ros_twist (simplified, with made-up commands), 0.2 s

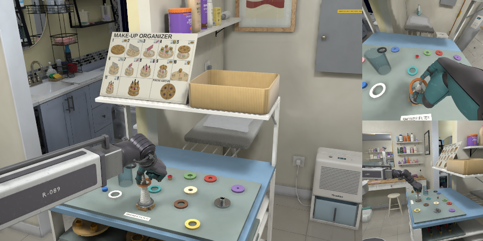R 672 -61 126, 2 46 -89, 94 -32 -14, 18, tips 17 18 122, 17 71 123, 7 32 70, -8 28 64, -17 31 56. Base. Camera -277 -718 775, 83 44 -35, 46 -89 -4

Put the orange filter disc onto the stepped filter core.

twist: {linear: {x: 0.001, y: -0.002, z: -0.015}, angular: {x: 0.00, y: 0.00, z: 0.00}}
gripper: {position: 0.004}
thumb: {thumb_x: -0.002, thumb_y: -0.052, thumb_z: 0.020}
index: {index_x: -0.009, index_y: 0.054, index_z: 0.017}
middle: {middle_x: 0.000, middle_y: 0.000, middle_z: -0.007}
ring: {ring_x: 0.000, ring_y: 0.000, ring_z: 0.000}
little: {little_x: 0.000, little_y: 0.000, little_z: 0.000}
cmd_vel: {linear: {x: 0.000, y: 0.000}, angular: {z: 0.00}}
